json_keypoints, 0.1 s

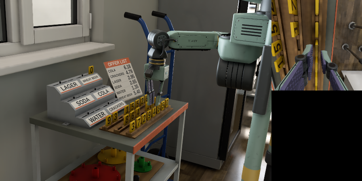R 564 -68 82, 0 0 -100, -99 -17 0, 16. Base. Camera -98 968 485, 57 -77 -28, -80 -60 5
{"arm": {"points": [564.4, -68.3, 202.0, 582.1, -65.1, 82.0, 546.6, -71.2, 82.0]}, "base": [0.0, 0.0, 0.000]}

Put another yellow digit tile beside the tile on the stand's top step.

{"arm": {"points": [564.6, -68.4, 192.0, 582.1, -65.1, 72.0, 546.6, -71.2, 72.0]}, "base": [-0.1, 0.0, 0.000]}
